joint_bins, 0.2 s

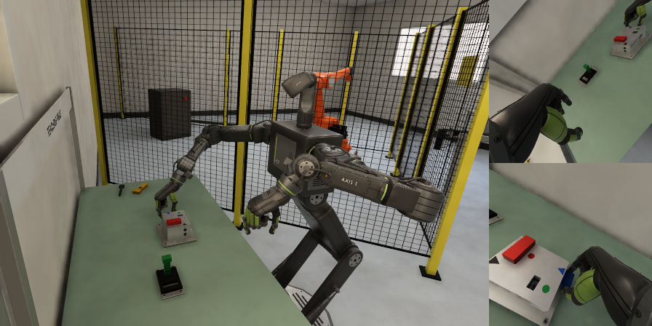R joints 79 44 -98 97 52 -45 69, 554 -136 50, -3 24 -97, 100 9 -1, 17, tips 14 23 124, 15 65 125, 6 45 62, -10 43 56, -22 42 51. L joints 86 97 -70 131 88 -66 21, 361 344 234, -1 0 -100, -96 27 1, 33, tips 15 -13 124, 15 -80 125, 6 -44 74, -10 -40 66, -22 -39 59. Torso joints 423. Base. Camera 690 973 680, -37 -87 -33, -92 38 5

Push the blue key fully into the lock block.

128 127 128 128 128 127 129 5 128 128 128 128 128 128 128 128 128 128 128 128 128 128 128 128 128 128 128 128 128 128 88 128 128 128 128 128 128 128 128 128 128 128 128 128 128 128 128 128 128 128
